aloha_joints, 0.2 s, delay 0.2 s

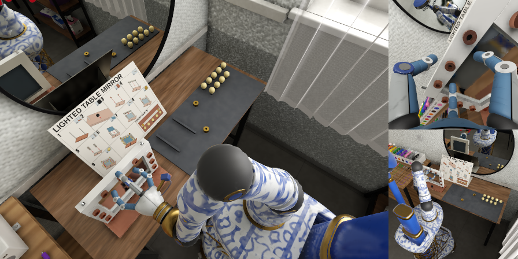R joints -43 31 14 140 -126 90 -12, 473 241 238, 100 0 0, 0 0 -100, 82, tips 0 -43 147, 46 25 146, -46 25 146. Torso joints 469. Base. Camera 171 277 905, 30 -41 -86, -80 -60 0
[-0.747, 0.541, 0.248, 2.451, -2.195, 1.577, -0.207, 0.58, 0.000, -0.043, 0.147, 0.046, 0.025, 0.146, -0.046, 0.025, 0.146, 0.469, 0.000, 0.000, 0.000]

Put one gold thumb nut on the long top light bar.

[-0.786, 0.536, 0.281, 2.491, -2.128, 1.619, -0.188, 0.50, 0.000, -0.043, 0.147, 0.037, 0.021, 0.146, -0.038, 0.022, 0.147, 0.469, 0.000, 0.000, 0.000]
